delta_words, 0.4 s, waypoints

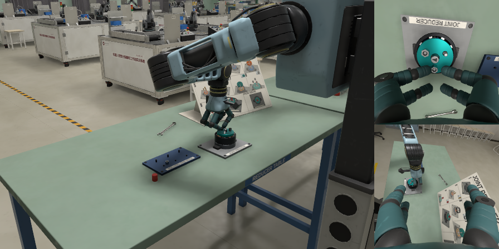R 261 180 1314, -76 57 -31, -51 -21 84, 112, tips 19 -66 131, 19 66 131, -19 66 131, -19 -66 131. L 105 469 1118, 0 100 0, -67 0 -74, 14, tips 19 14 109, 19 -16 110, -19 -14 109, -19 14 109. Base. Camera 525, 0 37 93, 100 1 0

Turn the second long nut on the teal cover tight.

R left 1 tipaway 0r500500500 L left 1 up 2 away 1 ccw 8 close 3t500500500i500504499m500500500r500500500 B500500500
